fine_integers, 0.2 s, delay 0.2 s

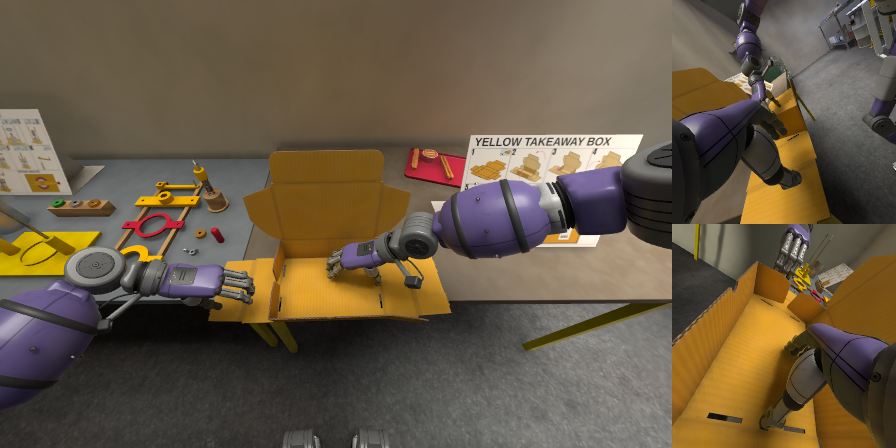R 423 -49 795, 2 4 -100, 21 98 4, 96, tips 16 -14 121, 21 106 124, 4 106 125, -13 107 121. L 348 222 838, 5 -32 -95, -10 94 -32, 62, tips 15 -8 124, 22 -85 126, 4 -86 125, -13 -86 122. Base. Head -1 50. Camera 158 -1 1320, 65 -1 -76, -1 -100 0
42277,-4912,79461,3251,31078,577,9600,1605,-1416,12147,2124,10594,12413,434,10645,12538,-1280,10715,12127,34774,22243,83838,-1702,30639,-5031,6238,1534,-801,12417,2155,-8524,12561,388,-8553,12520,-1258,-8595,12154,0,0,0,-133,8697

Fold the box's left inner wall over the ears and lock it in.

41714,-5183,78030,3307,31206,560,9048,1836,-740,12321,2128,10585,12444,424,9591,12695,-1285,10696,12132,27703,28028,83102,-4221,29368,-7527,6293,1525,-847,12416,2157,-8507,12561,403,-8528,12504,-1262,-8610,12156,-8,7,0,-135,8687
